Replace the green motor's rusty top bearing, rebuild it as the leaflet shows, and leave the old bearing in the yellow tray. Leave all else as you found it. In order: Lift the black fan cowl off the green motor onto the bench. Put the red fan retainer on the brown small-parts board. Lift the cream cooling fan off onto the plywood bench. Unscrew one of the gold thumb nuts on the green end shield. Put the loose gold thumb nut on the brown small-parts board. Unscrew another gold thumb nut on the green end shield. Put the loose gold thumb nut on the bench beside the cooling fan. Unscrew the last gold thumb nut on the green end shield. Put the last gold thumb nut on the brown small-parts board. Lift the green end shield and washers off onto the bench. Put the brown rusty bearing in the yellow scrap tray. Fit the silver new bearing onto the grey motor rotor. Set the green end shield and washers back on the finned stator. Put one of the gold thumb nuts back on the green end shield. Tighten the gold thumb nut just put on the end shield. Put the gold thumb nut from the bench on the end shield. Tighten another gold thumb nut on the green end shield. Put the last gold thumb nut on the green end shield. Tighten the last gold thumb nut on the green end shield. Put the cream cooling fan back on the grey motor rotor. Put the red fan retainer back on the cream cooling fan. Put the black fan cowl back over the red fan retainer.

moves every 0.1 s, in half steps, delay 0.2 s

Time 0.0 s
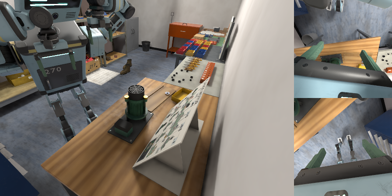C535 R404574399500600499424500435110e336533367 L435558471500600500576500565110e465518540

hold
B504500505
B515501517
B528501534
B541502549
B551504560
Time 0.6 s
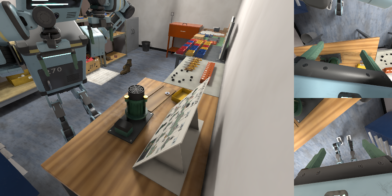C535 R409573399500600499426500432110e340533365 L438557472500600500574500568110e466518541

B556505566
B555504566
B551504562
B544503554
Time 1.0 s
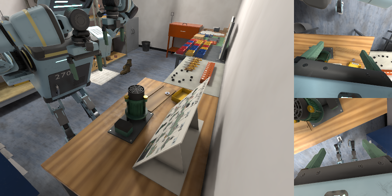C535 R442574396500600500440500420110e376533352 L457558473500600500560500580110e470518546

B533502541
B520501525
hold
hold
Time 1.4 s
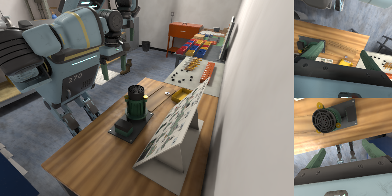C535 R468574398500600500452499412110e413533345 L472558477499600500547500588110e473518552

hold
hold
hold
hold
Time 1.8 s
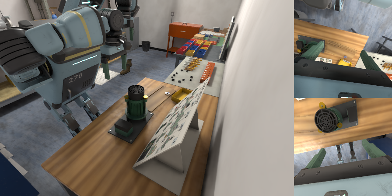C535 R467574399500600499453500412110e416533345 L470557478500600500547500588110e473518553

hold
hold
hold
L504500502
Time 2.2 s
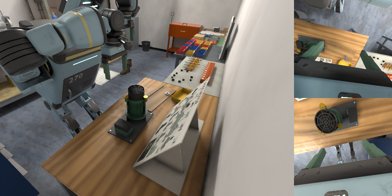C535 R468574399500600499453500412110e416533345 L471558478500600500547500588110e473518553

L505498504498498499500
L508498508498494499500
L511498511497494501500e489502515
L512496512496492500500e485504520
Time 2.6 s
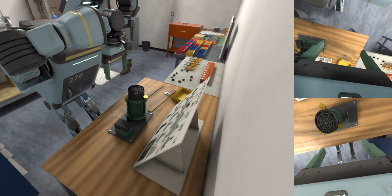C535 R468574399500600499453500412110e416533345 L472557478500600499546500589110e473518553

L515496515496490500500e486508522
L518496518496490500500e487510525
L519496521493490501500e484512528
L521498524491488501500e483516532
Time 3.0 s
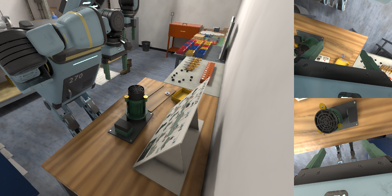C535 R468574399500600499453500412110e416533345 L475557481500600496540503592110e471520557

L522498526491486501500e484520532
L523498529490486502500e484524534
L525498530490486504500e484528534
L526500532488486504500e483530536
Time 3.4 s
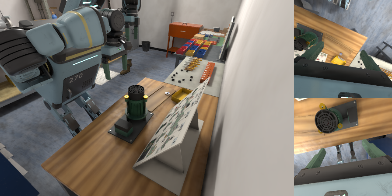C535 R468574399500600499453500412110e416533345 L479556487499599490531510595110e468523564

L525504534488486504500e483534536
L525506534485488505500e485540535
L526510532484488506500e488544534
L526512530484490506500e490544530
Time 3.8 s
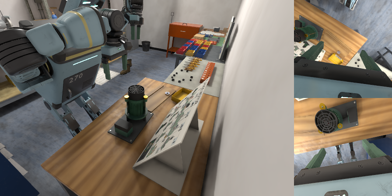C535 R468574399500600499453500412110e416533345 L485557494497598480521520596110e464530571

L525516528484490508500e493548527
L522518524484492508500e498554525
L522522520484494508500e502554520
L522526514483496510500e506556516
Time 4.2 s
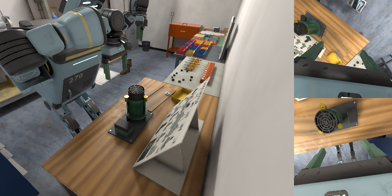C535 R468574399500600499453500412110e416533345 L490560500493594467512534593110e462540579

L522528509485498511500e511556511
L521530502485500511500e515556506
L519532495485504511500e522556500
L516532487485506509500e526554495
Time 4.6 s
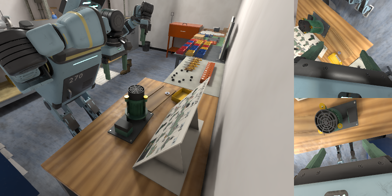C535 R468574399500600499453500412110e416533345 L495565503487588455507546589110e463553582

L515532478487508510500e531550489
L514532471489510511500e536550482
Re499498502 L512532466492512510500e540544477
L510528461493514506500e540534476
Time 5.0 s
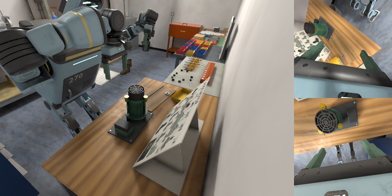C535 R468574399500600499453500412110e416533345 L498572499478581447507556582110e469565581

L509524452494516504500e546530467
L510524450498516504500e548524462
L512520451502514501500e548516457
L512516451503512497500e548508453
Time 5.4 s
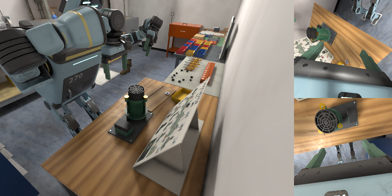C535 R468574399500600499453499412110e416533345 L501578490468578446513560579110e478573575

L514512452506512496500e543498455
L512510451509512495500e541486452
L512508451512512492500e540478451
L510506454513510490500e539480449
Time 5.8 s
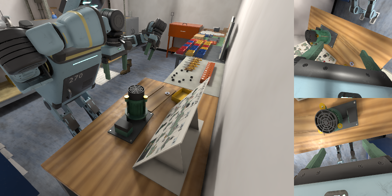C535 R468574399500600499453499412110e416532345 L503581479464580453523557579110e488575565

L509502456514510488500e533474451
L510500461514510488500e529468451
L511498463514508486500e523458455
L509502467517506485500e519460458
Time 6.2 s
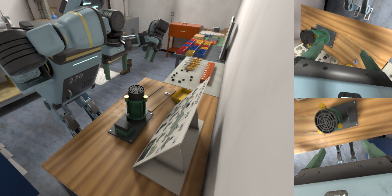C535 R468574399500600499453499412110e416533345 L506582469467587464533546582110e497570554

Re498500499 L510498472515506485500e514458460
L510496476515506485500e512460462
L511494479516504483500e507458466
L512492481515502485500e504458469
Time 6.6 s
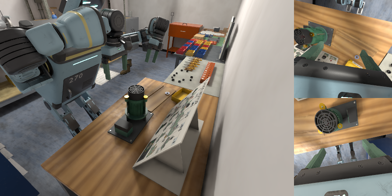C535 R468574399500600499453499412110e416532345 L508582462475594477542532585110e501561545

L512492486515502485500e501458472
L511492489512500486500e499464476
L512490492512500488500e498466480
L511492494512500488500e498470480
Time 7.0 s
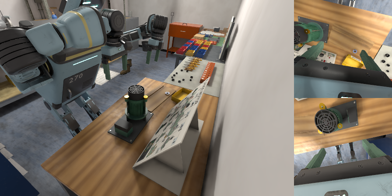C535 R468574399500600499453499412110e416533345 L511581458487598489547516587110e502552537

L510492496509500489500e496472483
L508494497508500490500e495474487
L507492499506500492500
L505494498505500493500
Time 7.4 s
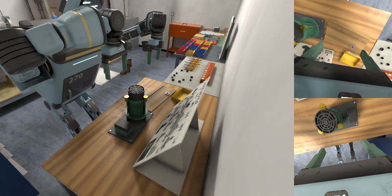C535 R468574399500600499453500412110e416532345 L513579457495600496547505588110e502545533

L505496498504498495500
hold
Le497494501
hold
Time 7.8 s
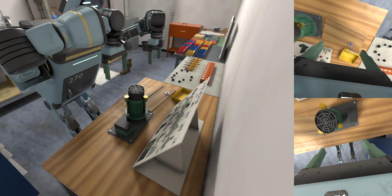C535 R468574399500600499453500412110e416532345 L514578457500600500547500588110e501542531

hold
L500500500
R502502501500500500493
R514508502
R533516505
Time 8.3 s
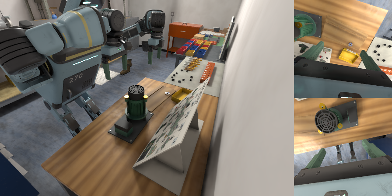C535 R468574399500600499453500412110e416532345 L514578457500600500547500589110e501542531

R557528509
R575536512
R577544512
R567546510
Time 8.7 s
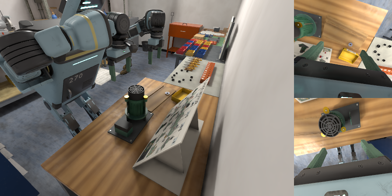C535 R475577400500600499453500412103e421535348 L514577457500600500547500589110e501542531

R543542505
R521534502501500498500
R506520500
R500508500
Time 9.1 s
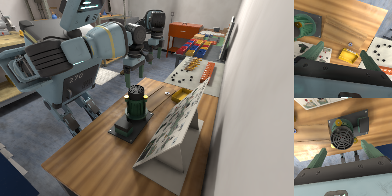C535 R489587402500600499453499412103e430541355 L514578457500600500547500589110e501542531

hold
hold
R501524498
R500546496502500501500
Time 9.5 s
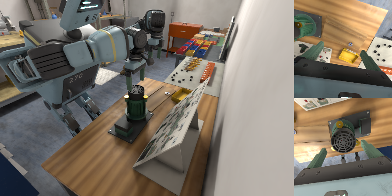C535 R489589402500600500453500412103e430542355 L514578457500600500547500589110e501542531

R500548496
R502536496
R500520500
hold
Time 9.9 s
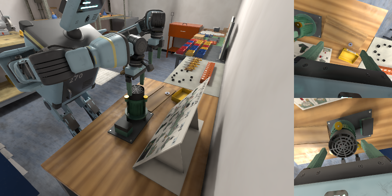C535 R489597402500600501453500412103e431546353 L514578457500600500547500589110e501542531

hold
hold
R500498500500500500472 L500500500500500500460
L500500500500500500460
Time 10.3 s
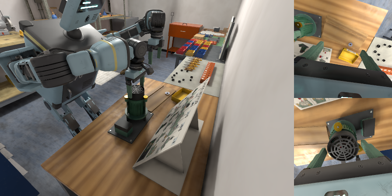C535 R489599402500600501453500412103e431547352 L514578457500600500547500589110e501542531

R500500500 L500500500500500500460
L500500500500500500460
L500500500500500500460
L500500500500500500469
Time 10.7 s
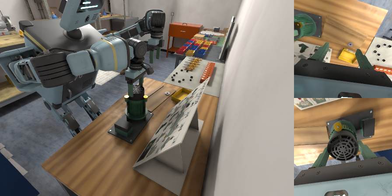C535 R489599402500600501453500412083e431547352 L514578457500600500547500589073e501542531

R500500500500500500490
hold
R500496500
R500488500
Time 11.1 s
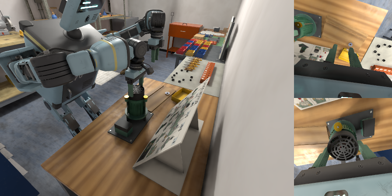C535 R489599402500600501453500412082e431547352 L514578457500600500547500589035e501542531

R500478500
R500468500
R500442500e495468511
R500410500e492450518
R490428492 L494504489
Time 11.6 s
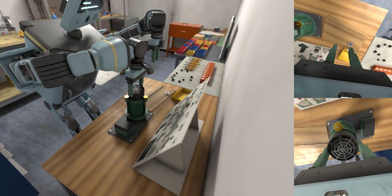C535 R490596401500600501453501412082e431547352 L515578457500600500547500589035e501542531

R477444473 L486508466
R457464447 L472508437
R434484425 L458512407e506484422
R420496411 L452516391e503482404
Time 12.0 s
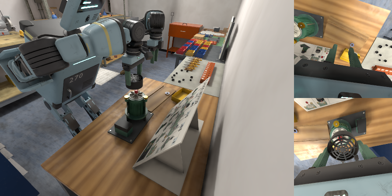C535 R486581398500600500453500412082e427539353 L512578452500600500546500589035e501541528

R415500406 L449516388e500488396
R415500406 L447516387e493492391
R416500405 L448518385e485496390
R416500405 L451518389e478500391
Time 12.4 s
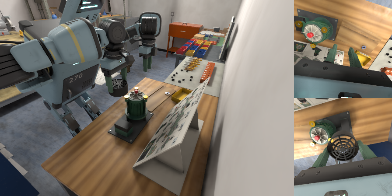C535 R469580379500600501453501412082e411539336 L502582429500600500546499589035e502538508

R415500406 L453520394499502502500e474506396
R417508407 L464526420
R419520408e396534468 L480534455
R423540414 L492530482
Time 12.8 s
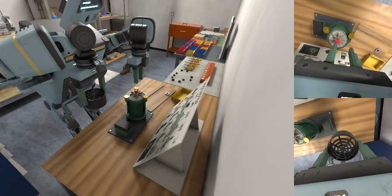C535 R450580358500600501453501412082e388545323 L491586405500600501547500588035e498538484

R430562423 L498514495
R442586435497500501500 L500504500
R459604453
R475616470
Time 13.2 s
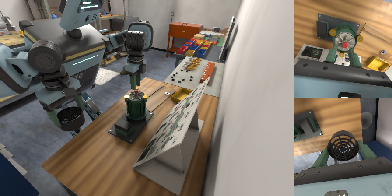C535 R434591340500600501453501412082e366554317 L489591401500600500547500588035e497541478

R489622485e468536500
R497618492e485526500
R499616497
R500596500
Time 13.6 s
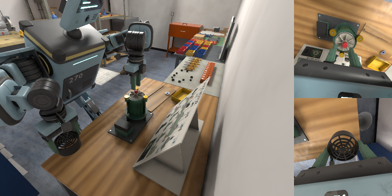C535 R429617335499600500453500412082e355565317 L490591401500600500547500588035e497541478

R500566500
R500536500
R500514500
hold
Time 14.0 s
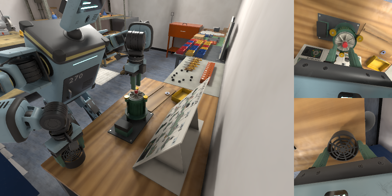C535 R429635335499600500453500412082e355570316 L490591401500600500547500588035e497541478

hold
R500506500 L502518505
R500514500 L502536510
R500518500 L501540507
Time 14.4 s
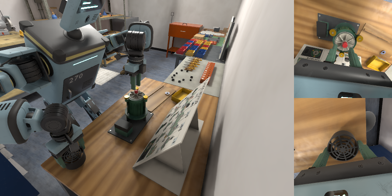C535 R429636335500600500453500412082e355570316 L490591401500600500547500588035e497541478

R502516501 L501530503
L500518500
hold
hold
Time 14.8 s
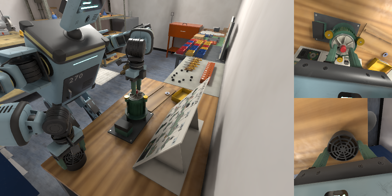C535 R429639335500600501453501412082e356571316 L490599403500600500547500588035e499545480

hold
R500500500500500500500
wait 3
R500502500500500500521 L500500500500500500473
R500504500
R498504499
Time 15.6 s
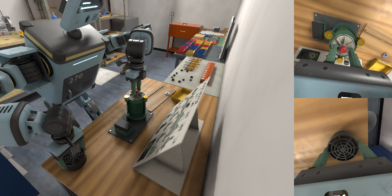C535 R429639335500600501453501412082e356571316 L490599403500600500547500588035e499545480

R498502499498502499500
hold
hold
R500494500 L500496500
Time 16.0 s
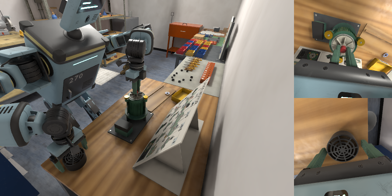C535 R429639335500600500453500412103e356572316 L490599403500600500547500588018e499545480

R500476500 L500488500
R500450500 L500478500
R499418502 L500466500
R502394505 L500450504
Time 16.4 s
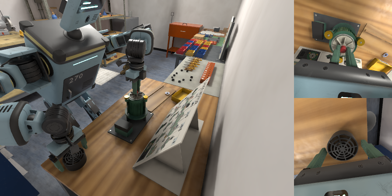C535 R429637335500600500453500412103e355571316 L490599403500600500547500588017e499545479

R508382512502498501500 L506450516
R519380521 L523450533
R534386538e556450501 L540470566
R550400557e576440505 L554490594
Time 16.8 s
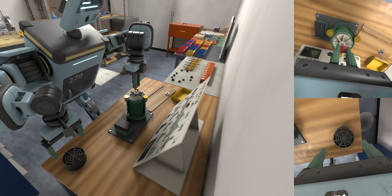C535 R430616336500600500453501412103e356566316 L490590404500600500547500588017e498541481

R566422575 L564498611
R577450586 L566510612e519512605
R583472593 L561532603501498498500e514520603
R586488596500498500500 L551560586e512534587
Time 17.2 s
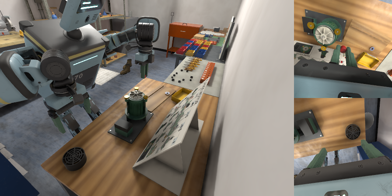C535 R440594347500600500453500412103e371555317 L501586422500600500547500588017e503541499

R586496596 L533592557e512548559
R586500596 L518616529e513554531
R586502596 L506630511e513556510
R586502594 L502628501
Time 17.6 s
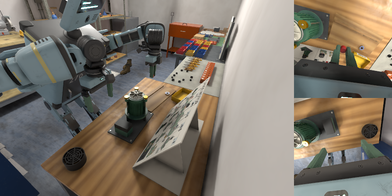C535 R458590367500600500454500411103e396547325 L512598441500600500547500588017e505548518

R586502596 L500624500
R581504592 L500610500
R571512579e569500574 L498580499
R554526557e552506558 L498550499
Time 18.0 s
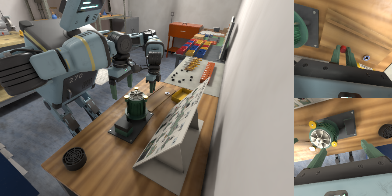C535 R477590388499600500454500411103e419545341 L513626442500600500547500588017e508561519

R529536529e526514526 L500520500
R511536509501498498500
R501522498
hold
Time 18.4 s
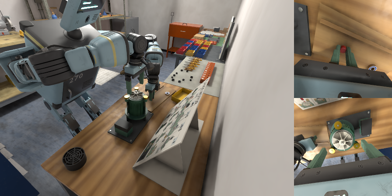C535 R489595402500600500454500411103e431546353 L513638442500600500547500588017e509567518

L500500500
hold
R500498500500500500477
hold
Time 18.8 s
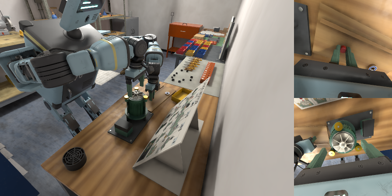C535 R489598402500600500455500411103e431547353 L513638442500600500547500588017e509567518

R500500500
hold
R500506500 L500502500
R500516500 L500510500
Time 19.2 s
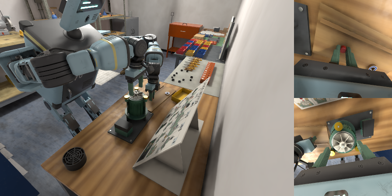C535 R489598402500600500455500411080e431547353 L513638442500600500547500588017e509567518

R501524498500502500500 L500516500
R500524500 L500518500
R500520500 L500514500
R500512500
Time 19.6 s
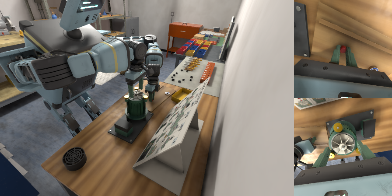C535 R490601401500600500454500411080e431549352 L513641442500600500547500588017e509568518

hold
hold
L500500500
hold
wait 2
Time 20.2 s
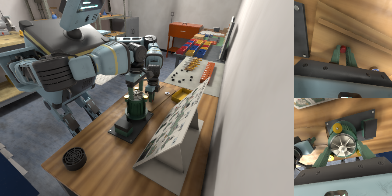C535 R489604401500600500454500411080e431550352 L513642442500600500547500588017e509569517

R500500500500500500477 L500500500500500500517
L500502500
hold
R500500500 L500502500
hold
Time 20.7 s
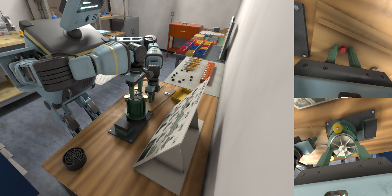C535 R489604401500600500454500411067e431550352 L513642442500600500547500588034e509569517

R500490500 L500490500
R500476500 L499472502
R500460500 L500446500500490500500
R500446500 L498422499500474500500
R494422498 L497410501500444500500
